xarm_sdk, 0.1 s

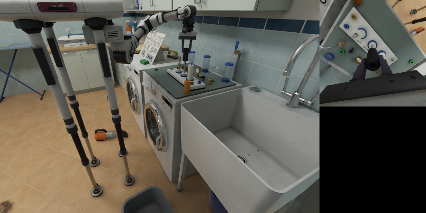R 647 -93 1073, 0 2 -100, -86 51 1, 35. Base. Camera 78 -1023 1307, 31 78 -53, 93 -38 -1
arm.set_servo_cartesian([646.7, -93.3, 1072.6, 179.5, 0.8, -121.0])
arm.set_gripper_position(271)
base.move(0.0, 0.0, 0.0)

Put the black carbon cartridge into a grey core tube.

arm.set_servo_cartesian([646.6, -93.2, 1044.2, 179.4, 0.4, -121.3])
arm.set_gripper_position(3)
base.move(-0.1, 0.0, 0.0)
